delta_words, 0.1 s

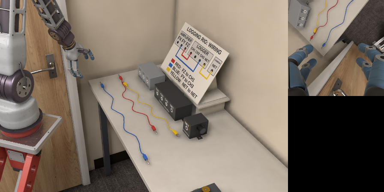R -297 818 1428, 27 91 33, -40 41 -82, 97, tips 18 -58 147, 18 56 147, -18 56 147, -18 -56 147. Base. Camera 1098, 0 57 82, 100 0 0

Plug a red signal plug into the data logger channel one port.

R left 6 down 22 away 5 tipaway 4 cw 15 tipleft 12 close 15t500506500i500489500m500489500r500511500 B500500500
